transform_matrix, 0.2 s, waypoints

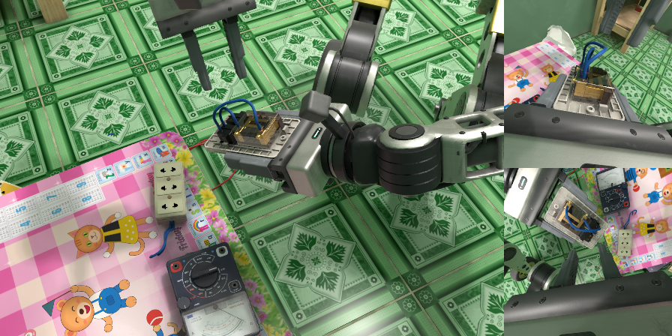R 404 -254 581, 19 30 -94, 63 -77 -12, 35. L 441 -203 514, -16 -89 -43, -98 18 -1, 70. Camera 802 -75 1022, -52 -18 -83, -34 94 0
right matrix: 0.756 0.627 0.190 0.404 0.565 -0.771 0.296 -0.254 0.332 -0.116 -0.936 0.581; gripper: 0.035
left matrix: -0.091 -0.983 -0.158 0.441 -0.420 0.182 -0.889 -0.203 0.903 -0.015 -0.429 0.514; gripper: 0.070

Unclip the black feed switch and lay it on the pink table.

right matrix: 0.757 0.625 0.190 0.407 0.563 -0.772 0.296 -0.252 0.332 -0.117 -0.936 0.572
left matrix: -0.092 -0.983 -0.158 0.441 -0.419 0.182 -0.889 -0.203 0.903 -0.016 -0.429 0.515; gripper: 0.059
